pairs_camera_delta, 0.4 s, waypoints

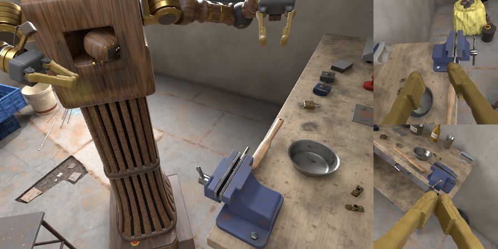R -270 -103 601, 94 32 9, -11 55 -83, 0. L 216 -213 636, -15 96 -25, -96 -8 27, 32. Camera 609, -7 -77 -63

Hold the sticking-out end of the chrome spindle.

R: position x=+118 y=+75 z=+45 rotation rx=+0.9 ry=+11.7 rz=+2.7 grip=+1 | L: position x=-15 y=+102 z=+22 rotation rx=+6.3 ry=+6.1 rz=+2.5
